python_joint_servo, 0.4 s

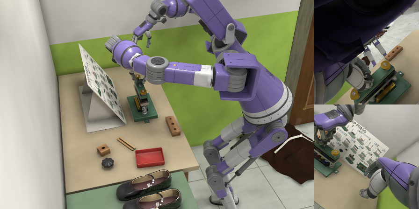R joints 147 82 -101 118 89 -66 19, 481 -299 222, 0 0 -100, 94 34 0, 43, tips 15 18 124, 24 76 125, 6 76 126, -10 41 66. L joints 125 -1 -89 51 126 -112 -116, 483 -42 174, -1 -1 -100, 100 8 -1, 19, tips 16 -29 124, 25 -63 126, 6 -63 125, -10 -43 56. Torso joints 366. Base. Camera 335 1490 1155, 4 -80 -59, -100 -2 -3
right.servo_j([2.563, 1.423, -1.762, 2.064, 1.551, -1.145, 0.327])
right.gripper.move(0.043)
right.move_thumb(0.015, 0.018, 0.124)
right.move_index(0.024, 0.076, 0.125)
right.move_middle(0.006, 0.076, 0.126)
right.move_ring(-0.010, 0.041, 0.066)
left.servo_j([2.178, -0.014, -1.551, 0.883, 2.192, -1.961, -2.033])
left.gripper.move(0.019)
left.move_thumb(0.016, -0.029, 0.124)
left.move_index(0.025, -0.063, 0.126)
left.move_middle(0.006, -0.063, 0.125)
left.move_ring(-0.010, -0.043, 0.056)
torso.move(0.366)
base.move(0.000, 0.000, 0.000)

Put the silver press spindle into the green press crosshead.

right.servo_j([2.562, 1.423, -1.762, 2.063, 1.552, -1.145, 0.325])
left.servo_j([2.179, -0.019, -1.552, 0.879, 2.189, -1.961, -2.035])
left.gripper.move(0.022)
left.move_thumb(0.016, -0.026, 0.124)
left.move_index(0.025, -0.064, 0.126)
left.move_middle(0.006, -0.064, 0.125)
